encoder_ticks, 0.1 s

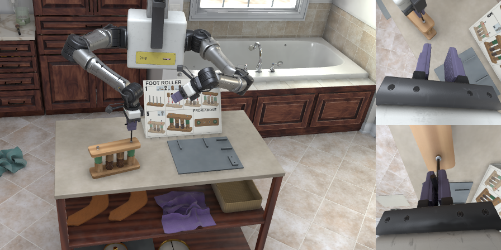R joints 104 25 -118 91 103 -68 134, 560 -116 226, 0 0 -100, -96 -29 0, 5. L joints 76 30 -56 85 114 -88 112, 554 78 381, -24 -69 -68, -85 49 -19, 26. Torso joints 382. Base. Camera 2155 -98 1281, -83 12 -54, 9 99 9
3237,2329,701,3088,3226,1271,3570,5,2907,2388,1409,3012,3343,1045,3319,26,382,0,0,2048

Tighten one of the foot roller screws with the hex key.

3218,2336,725,3088,3204,1256,3245,0,2906,2388,1409,3012,3343,1046,3318,26,383,0,0,2048
